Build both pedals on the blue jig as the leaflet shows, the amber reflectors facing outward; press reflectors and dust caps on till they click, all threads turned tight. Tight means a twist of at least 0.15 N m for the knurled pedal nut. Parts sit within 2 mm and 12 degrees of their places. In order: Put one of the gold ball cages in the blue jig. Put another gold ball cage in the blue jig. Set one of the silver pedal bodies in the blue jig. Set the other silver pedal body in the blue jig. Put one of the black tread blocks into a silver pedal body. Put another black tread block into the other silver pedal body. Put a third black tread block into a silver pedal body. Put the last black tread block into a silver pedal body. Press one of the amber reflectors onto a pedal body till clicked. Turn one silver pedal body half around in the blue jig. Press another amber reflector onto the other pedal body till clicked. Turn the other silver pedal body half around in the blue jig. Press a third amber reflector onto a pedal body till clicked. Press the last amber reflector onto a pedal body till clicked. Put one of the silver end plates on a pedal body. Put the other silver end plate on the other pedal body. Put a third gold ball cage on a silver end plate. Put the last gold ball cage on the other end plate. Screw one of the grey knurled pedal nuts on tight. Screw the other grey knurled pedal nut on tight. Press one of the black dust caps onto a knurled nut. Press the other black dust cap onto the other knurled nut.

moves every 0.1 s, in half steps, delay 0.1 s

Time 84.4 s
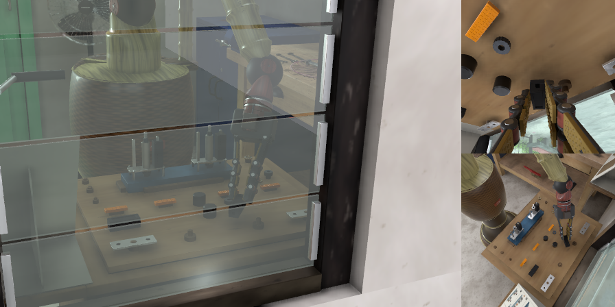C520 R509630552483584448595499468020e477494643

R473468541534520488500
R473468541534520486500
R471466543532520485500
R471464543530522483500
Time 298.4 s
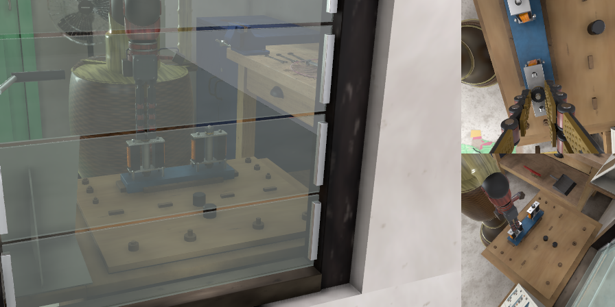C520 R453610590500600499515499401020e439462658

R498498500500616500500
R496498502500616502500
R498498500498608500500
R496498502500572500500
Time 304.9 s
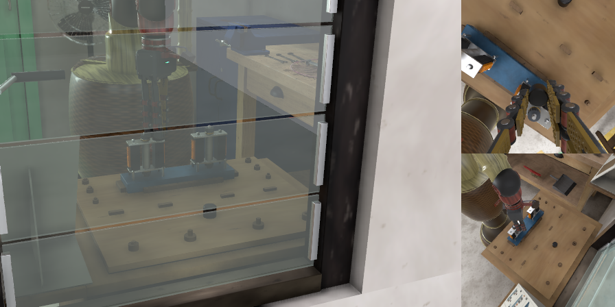C520 R460605585501600498456499410027e442463656

R463482528
R478502516
R491510507
hold
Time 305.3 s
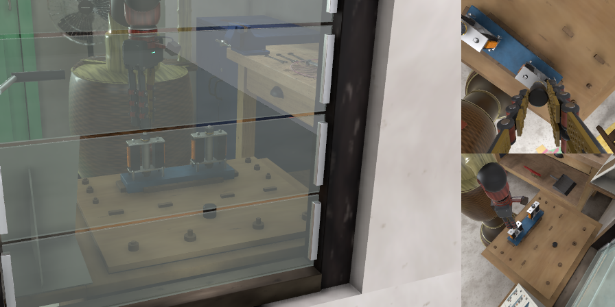C520 R453602590500600499456499410027e438459663

hold
hold
hold
hold
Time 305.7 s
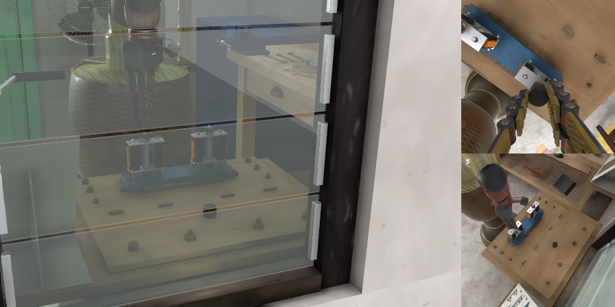C520 R453603590500600499456499410027e438459663

R500506502
R500516502
R500524502
R500524502
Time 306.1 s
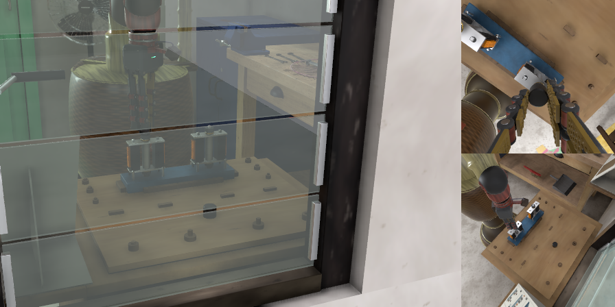C520 R453605590500600499456499410027e438460662

R500518502
R498512502
R498510502
R498512502
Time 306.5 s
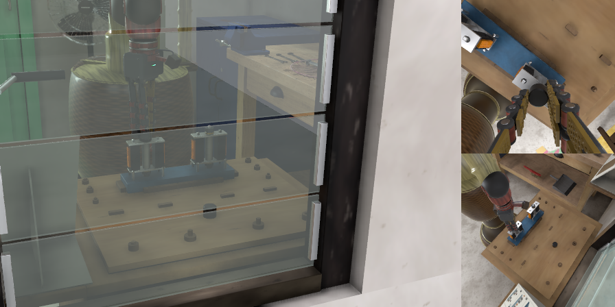C520 R453609590500600499456499410027e439462659

hold
hold
R500506502
R500500502
R498496502
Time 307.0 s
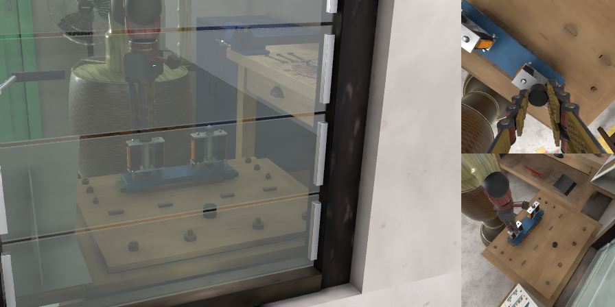C520 R453609590500600499456499410027e439462658

R498492502
hold
hold
hold
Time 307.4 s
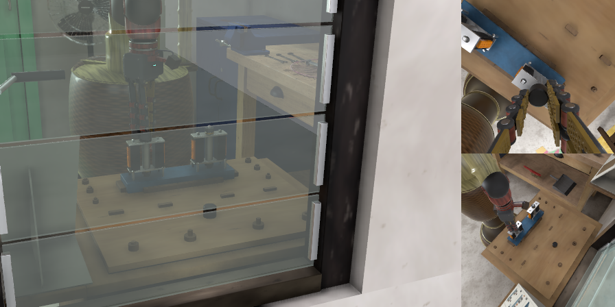C520 R453609590500600499456499410027e439462659

R500494502500500500511
hold
hold
hold
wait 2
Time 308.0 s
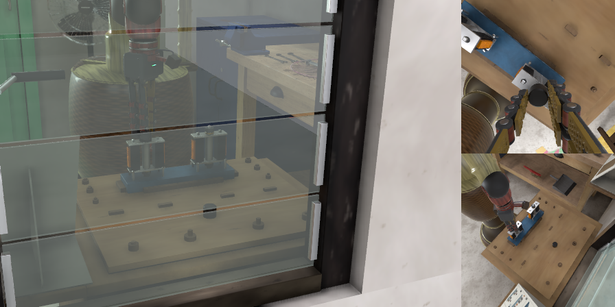C520 R453609590500600499456499410032e439462659

hold
R498500502
R498496502
R500476502
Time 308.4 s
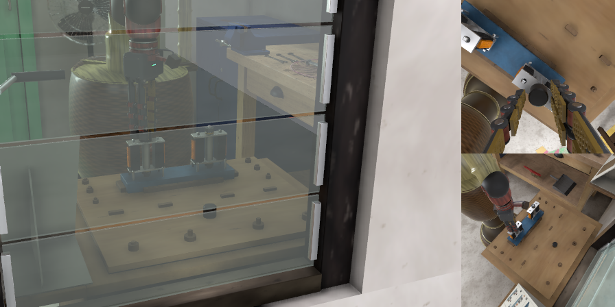C520 R453609590500600499456499410038e439462659

R504458496
R527476475500500500503
R550512449
R568538433
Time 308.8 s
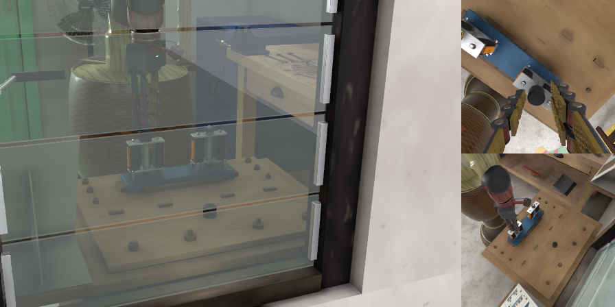C520 R456604587500600499456499410038e439460660

R569542427
R568540433
R565538437
R565540437
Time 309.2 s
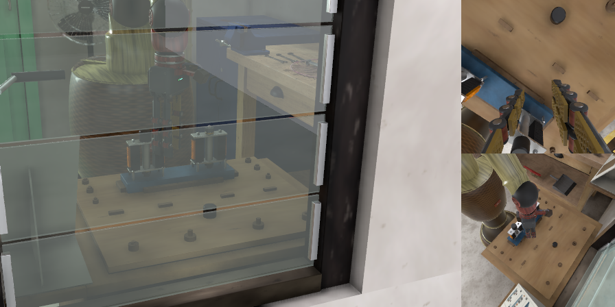C520 R471614572499600500456500410041e447470645

R566540433
R566542431
R564540435
R554538446
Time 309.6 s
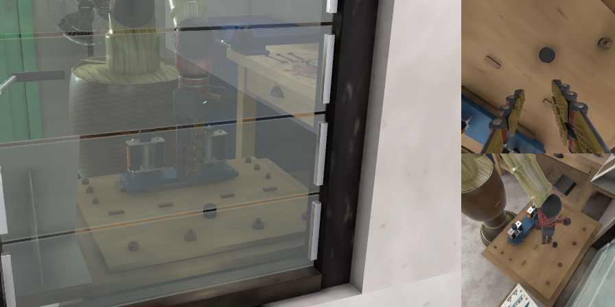C520 R484622558499600500456500410041e456481632

R543530457
R525526475
R510522487496500498500
R500512496
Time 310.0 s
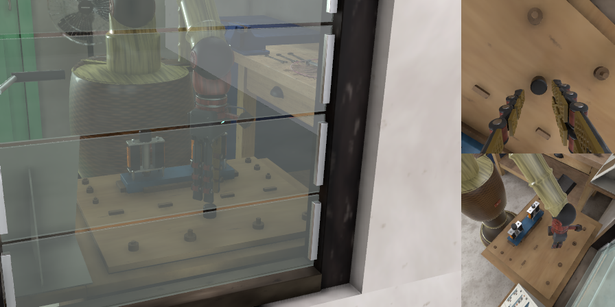C520 R492629550500600500456500410041e462491625

R498502500498500498500
R498496502
hold
R498500502
R498514502
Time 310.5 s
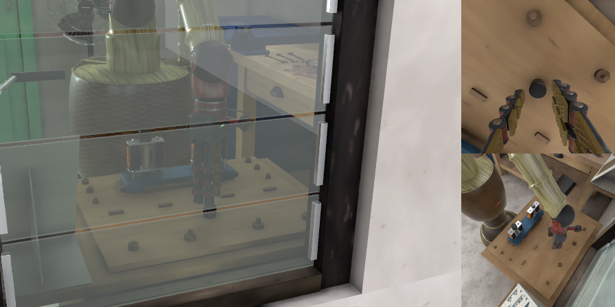C520 R492631549501600499456499410041e462492624

R500530502
R500534502
R498524502
R498508502
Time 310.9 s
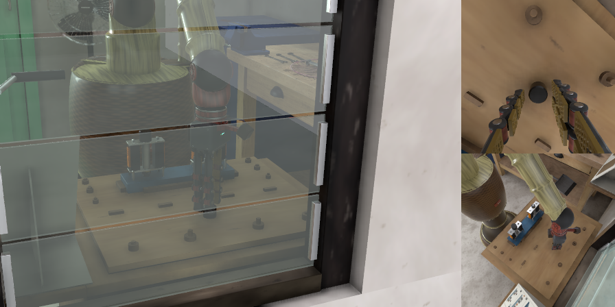C520 R492636550501600499456500410041e463496622

hold
hold
R498496502500500500460
hold
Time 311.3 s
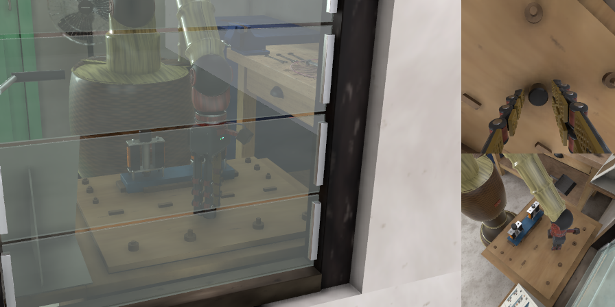C520 R492637550501600499456499410041e463496622

hold
hold
hold
hold
hold
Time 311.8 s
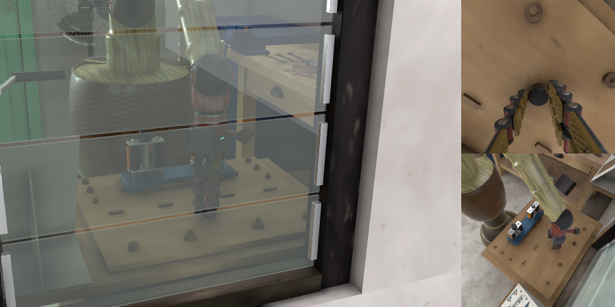C520 R492637550501600499456500410028e463496622

hold
hold
hold
hold
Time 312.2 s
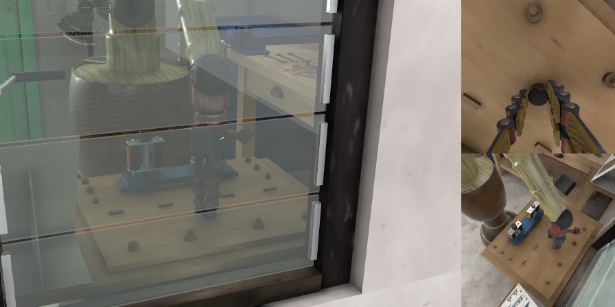C520 R492637550501600499456500410027e463496622

hold
R500474504
R499450512
R498432538
R494434572
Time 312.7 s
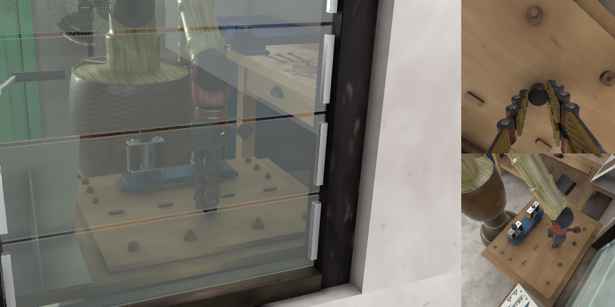C520 R492633550501600499456499410027e462493624

R494438590
R495440594
R493446596
R493446596
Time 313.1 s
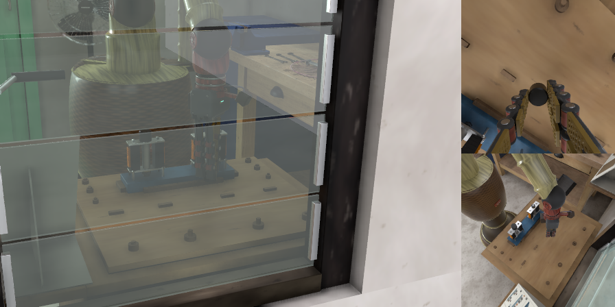C520 R492621566501600498456498410027e460479637

R493446596
R493446596
R495446596
R493448594
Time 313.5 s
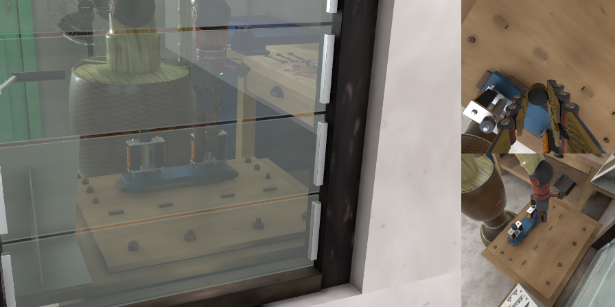C520 R491610586501600498456499410027e456467653

R495452584
R494464568
R497484544
R497504524
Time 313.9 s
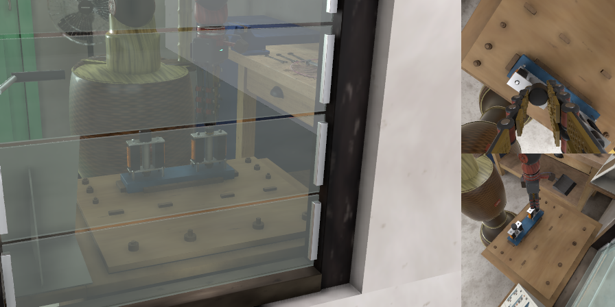C520 R490601603501600498456499410027e451459668

R497510510
R498504504
hold
hold
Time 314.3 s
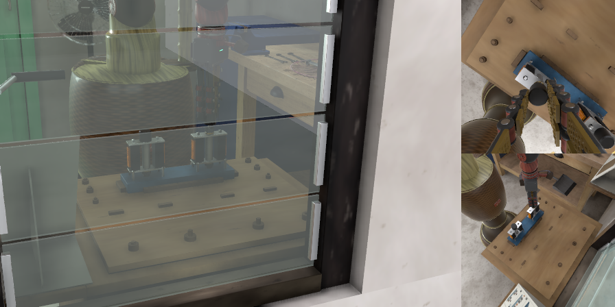C520 R491603606501600499456500410027e451459669

Re495512508
hold
hold
R496506500
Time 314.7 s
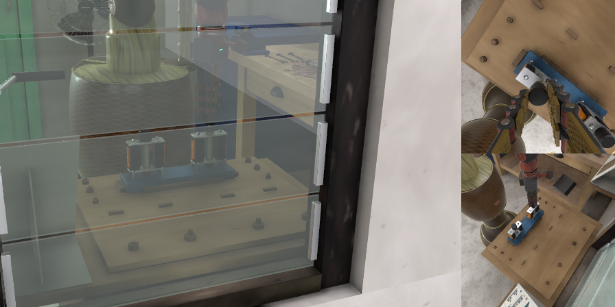C520 R490603606501600499456500410027e451460670

R496516500
R496524500
R498522500
R496518502
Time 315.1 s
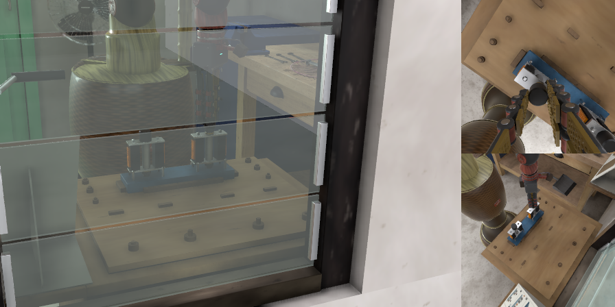C520 R490606606501600499456500410027e452461668

R498514502498500500500
R498512502
R498512502
hold
